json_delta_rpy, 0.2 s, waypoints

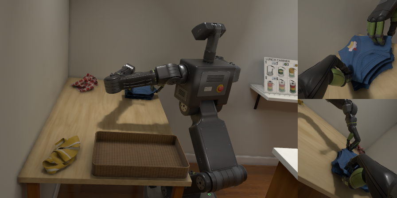R 435 78 62, 9 29 -95, 31 90 31, 17, tips 15 32 124, 21 65 125, 4 63 125, -12 59 121, -28 61 109. L 477 259 72, 15 -7 -99, -88 44 -17, 0, tips 15 -39 125, 21 -52 126, 5 -54 126, -12 -47 121, -28 -49 109. Base. Camera -1130 977 722, 81 -45 -38, -43 -89 13

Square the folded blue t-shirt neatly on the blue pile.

{"right": {"position": {"x": -0.1, "y": 0.4, "z": -0.1}, "grip": 0.17, "thumb": {"thumb_x": 0.2, "thumb_y": 0.4, "thumb_z": 0.0}, "index": {"index_x": -0.1, "index_y": -1.0, "index_z": 0.0}, "middle": {"middle_x": 0.0, "middle_y": -0.3, "middle_z": -0.1}, "ring": {"ring_x": 0.0, "ring_y": 0.6, "ring_z": 0.0}, "little": {"little_x": 0.0, "little_y": 0.5, "little_z": 0.0}}, "left": {"position": {"x": -0.7, "y": 0.3, "z": -4.0}, "rotation": {"roll": 0.1, "pitch": 0.0, "yaw": 0.7}, "thumb": {"thumb_x": 4.1, "thumb_y": -32.7, "thumb_z": -16.1}, "index": {"index_x": -1.6, "index_y": 20.4, "index_z": -9.1}, "middle": {"middle_x": 0.2, "middle_y": 9.6, "middle_z": -5.0}, "ring": {"ring_x": 0.1, "ring_y": -0.5, "ring_z": -0.2}, "little": {"little_x": 0.1, "little_y": 0.0, "little_z": 0.0}}, "base": {"forward": -0.2, "left": 0.1, "turn_left": -0.1}}
